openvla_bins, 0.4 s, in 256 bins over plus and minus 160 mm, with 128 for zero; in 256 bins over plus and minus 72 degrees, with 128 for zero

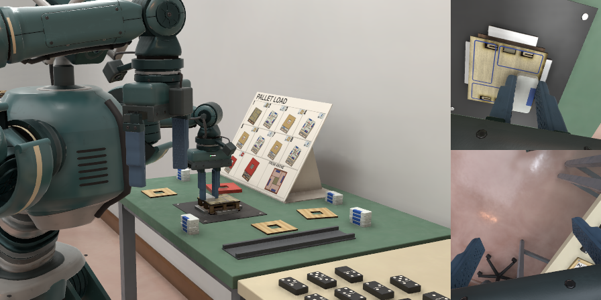R -90 26 877, 0 98 18, 39 -17 90, 110. L -43 115 1648, 0 98 18, -90 8 -44, 25. Base. Camera 456, 0 -98 -18

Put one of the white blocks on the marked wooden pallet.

128 128 128 128 128 128 255 128 127 128 128 128 128 92 128 128 128
